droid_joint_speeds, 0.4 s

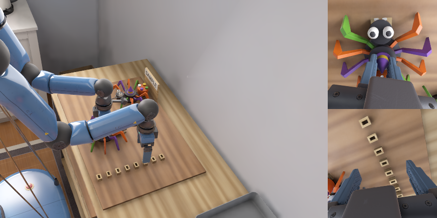R joints 9 17 91 0 -108 4, 532 -284 113, 0 0 -100, -22 -97 0, 94. L joints -38 17 83 0 -100 -155, 444 -65 64, 0 0 -100, 23 97 0, 24. Torso joints 700. Camera 117 -1018 1119, 40 62 -67, 88 -45 12

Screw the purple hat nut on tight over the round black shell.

[0.00, 0.00, 0.00, 0.00, 0.00, 0.00, 0.00, 0.00, 0.00, -0.01, 0.00, 0.00, -0.37, 0.60, 0.000]
